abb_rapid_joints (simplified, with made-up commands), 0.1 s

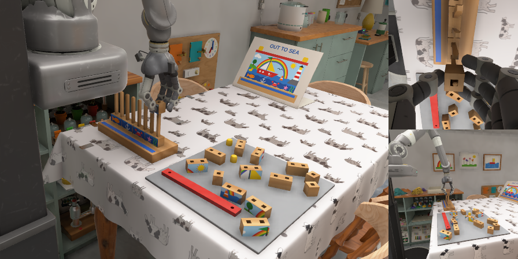R joints -36 39 -16 127 28 18 -13, 451 145 188, 3 -1 -100, 100 0 3, 27, tips 0 -25 176, 30 22 178, 0 25 179, -30 21 178. Torso joints 936. Base. Camera -275 -646 612, 68 59 -43, 68 -73 8
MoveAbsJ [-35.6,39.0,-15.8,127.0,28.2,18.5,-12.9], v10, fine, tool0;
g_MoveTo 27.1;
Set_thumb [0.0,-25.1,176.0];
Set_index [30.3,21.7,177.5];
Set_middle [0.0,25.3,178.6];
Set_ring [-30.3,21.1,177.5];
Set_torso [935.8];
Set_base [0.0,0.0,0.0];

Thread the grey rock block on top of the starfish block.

MoveAbsJ [-32.2,42.9,-11.9,125.9,30.7,14.2,-13.6], v200, fine, tool0;
g_MoveTo 11.9;
Set_thumb [0.0,-23.6,175.7];
Set_index [30.3,21.6,177.5];
Set_middle [0.0,21.6,177.8];
Set_ring [-30.3,21.3,177.5];
